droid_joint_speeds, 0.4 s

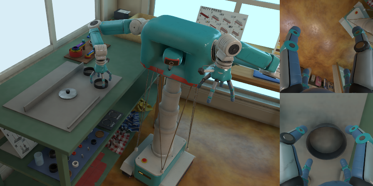R joints 11 75 -25 134 70 -90 -4, 288 -371 44, 0 0 -100, 57 82 0, 103, tips 0 -58 123, 58 0 123, 0 58 123, -58 0 123. L joints 88 80 -53 98 -72 113 -47, 422 370 367, 1 0 -100, 1 -100 0, 126, tips 0 73 123, 73 0 123, 0 -73 123, -73 0 123. Torso joints 477. Base. Camera 1370 577 987, -70 -42 -58, -56 83 7

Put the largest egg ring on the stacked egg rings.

[-0.02, -0.04, -0.06, -0.03, -0.08, 0.03, -0.01, 0.19, 0.000, 0.000, 0.000, 0.000, 0.000, 0.000, 0.000, 0.000, 0.000, 0.000, 0.000, 0.000, 0.00, 0.00, 0.00, 0.00, 0.00, 0.00, 0.00, 0.00, 0.000, 0.000, 0.000, 0.000, 0.000, 0.000, 0.000, 0.000, 0.000, 0.000, 0.000, 0.000, 0.000, 0.000, 0.000, 0.000]
